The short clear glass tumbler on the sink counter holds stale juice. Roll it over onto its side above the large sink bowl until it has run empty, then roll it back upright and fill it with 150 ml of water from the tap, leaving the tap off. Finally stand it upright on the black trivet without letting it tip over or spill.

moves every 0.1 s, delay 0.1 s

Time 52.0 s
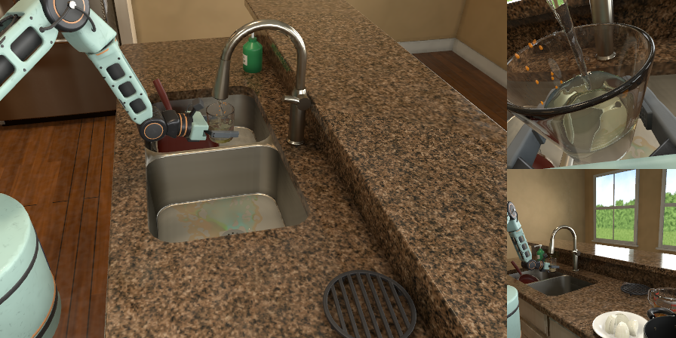C537 R488673532590526536537500407074e399573487

R493498496
R488498493
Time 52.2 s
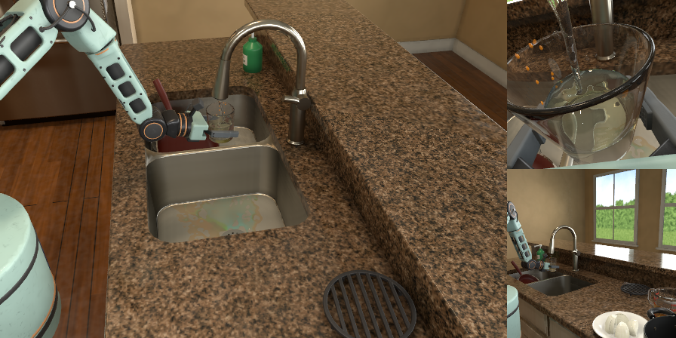C537 R488673532590526536537500407074e399572487

R482498489
R478498485
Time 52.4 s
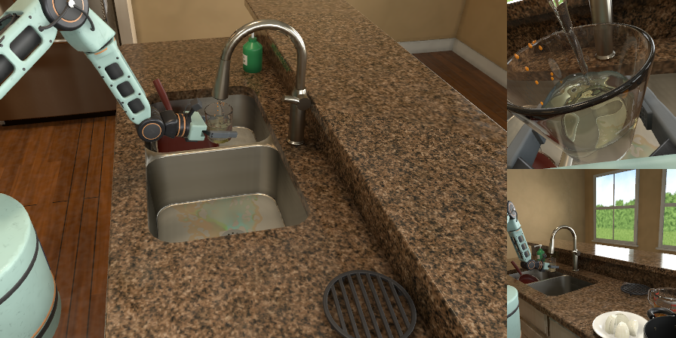C537 R486673531590526536537500407074e398571487

R477498480
R479497475
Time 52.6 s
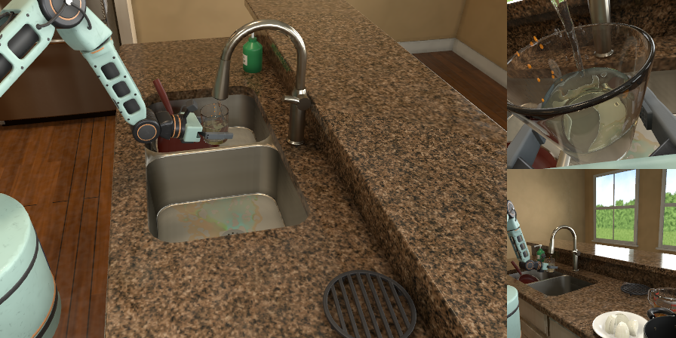C537 R481673527590526536537500407074e397570487

R486496470
R496494467
